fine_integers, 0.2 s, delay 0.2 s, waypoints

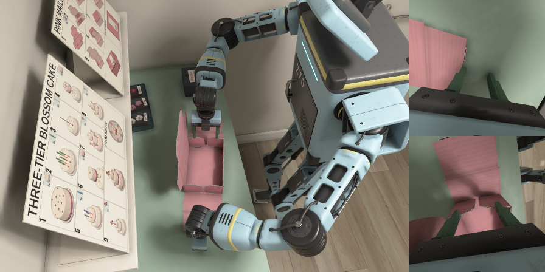R 415 -21 80, 2 10 -99, -99 13 -1, 79. L 474 378 16, -1 -2 -100, 14 99 -2, 48. Base. Camera 492 732 1184, -5 -56 -83, -99 10 0
41509,-2097,8039,-20156,22988,996,7884,47387,37800,1631,-2223,-31254,248,4845,0,0,0

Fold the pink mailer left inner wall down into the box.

41571,-2315,6828,-20255,23151,1122,7978,47491,37055,2824,-2221,-31156,1695,5039,-63,-29,-1
